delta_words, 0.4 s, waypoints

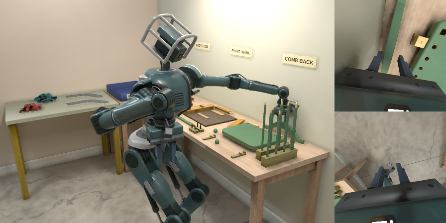R -18 467 907, 0 100 2, -93 1 -37, 34. L 700 689 1778, 8 100 3, -89 8 -45, 44. Base. Camera 765, -1 31 95, 100 3 0

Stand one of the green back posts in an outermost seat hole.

R right 0 L right 1 down 14 away 1 tipaway 0 B500500500
